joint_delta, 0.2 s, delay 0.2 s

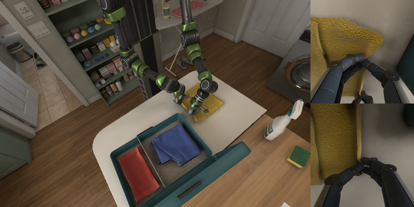R joints -10 -9 100 38 -82 95, 414 -96 30, 7 -2 -100, 2 -100 2, 0, tips 0 -7 144, 12 5 147, -12 6 147. L joints -26 27 54 42 -70 104, 542 -90 30, -7 -2 -100, -4 -100 2, 0, tips 0 6 145, 12 -5 146, -12 -4 147. Torso joints 783. Base. Camera 872 -524 895, -53 27 -81, 60 79 -13

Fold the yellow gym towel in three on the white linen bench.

R433506542453500595501t500531479i500473484m500472483 L537461590535447494501t500467478i500525486m500527483 B500500500
